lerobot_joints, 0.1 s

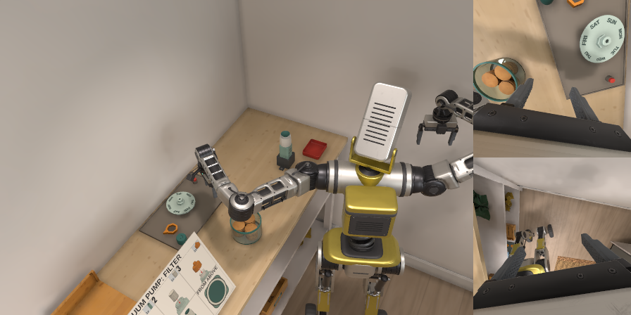R joints -3 123 30 124 -49 90 -136, 293 -278 291, 0 0 -100, 0 -100 0, 110. L joints 82 135 -77 101 -83 96 -87, 87 619 173, 0 -1 -100, 81 58 0, 72. Torso joints 423. Base. Camera -1112 215 1541, 70 16 -69, 14 -99 -9
{"right_j1.pos": -2.9, "right_j2.pos": 122.5, "right_j3.pos": 30.0, "right_j4.pos": 124.4, "right_j5.pos": -49.0, "right_j6.pos": 90.5, "right_j7.pos": -135.7, "right_grip.pos": 100, "left_j1.pos": 82.1, "left_j2.pos": 134.7, "left_j3.pos": -76.9, "left_j4.pos": 100.7, "left_j5.pos": -82.7, "left_j6.pos": 96.3, "left_j7.pos": -87.3, "left_grip.pos": 65, "t1.pos": 422.6, "forward.pos": 0.0, "left.pos": 0.0, "turn_left.pos": 0.0}

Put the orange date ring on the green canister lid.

{"right_j1.pos": -3.0, "right_j2.pos": 122.5, "right_j3.pos": 29.9, "right_j4.pos": 124.6, "right_j5.pos": -49.2, "right_j6.pos": 90.2, "right_j7.pos": -135.6, "right_grip.pos": 100, "left_j1.pos": 82.5, "left_j2.pos": 133.2, "left_j3.pos": -80.3, "left_j4.pos": 89.4, "left_j5.pos": -85.0, "left_j6.pos": 94.1, "left_j7.pos": -87.0, "left_grip.pos": 65, "t1.pos": 423.8, "forward.pos": 0.0, "left.pos": 0.0, "turn_left.pos": 0.0}
